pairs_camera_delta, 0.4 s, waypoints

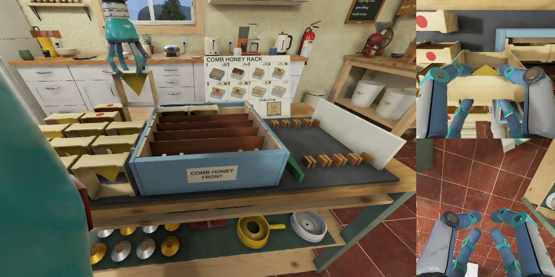R 468 247 -104, 3 83 56, 40 -53 75, 22, tips 0 -18 123, 18 0 123, 0 18 123, -18 0 123. L -233 -208 477, 1 82 57, 64 -44 63, 54, tips 0 33 123, 34 0 123, 0 -34 123, -35 0 123. Base. Head 46 34. Camera 358, 0 -83 -56

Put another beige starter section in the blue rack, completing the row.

R: position x=+0 y=+0 z=+0 rotation rx=-0.1 ry=+0.0 rz=+0.0 grip=-1 thumb thumb_x=+0 thumb_y=-1 thumb_z=+0 index index_x=+1 index_y=+0 index_z=+0 middle middle_x=+0 middle_y=+0 middle_z=+0 ring ring_x=+0 ring_y=+0 ring_z=+0 | L: position x=+147 y=-14 z=+5 rotation rx=+2.8 ry=+0.6 rz=-1.0 grip=-15 thumb thumb_x=+0 thumb_y=-3 thumb_z=-1 index index_x=-4 index_y=+0 index_z=-1 middle middle_x=+0 middle_y=+4 middle_z=-1 ring ring_x=+3 ring_y=+0 ring_z=-1 | base forward=+0 left=+0 turn_left=+0.0 | head pan=-0.1 tilt=+0.0
